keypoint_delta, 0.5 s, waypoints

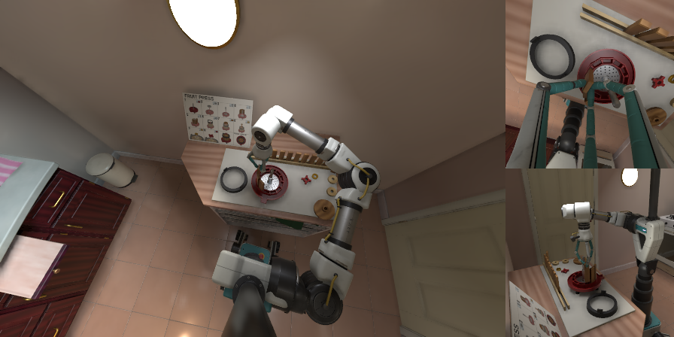R 34 752 380, -3 100 0, 95 3 -31, 6, tips 0 -14 199, 4 6 197, -5 6 197. Base. Camera 948, 0 90 44, 100 0 0

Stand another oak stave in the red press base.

R501530500505500499494500503t500516494i487490494m513490494 B500500500
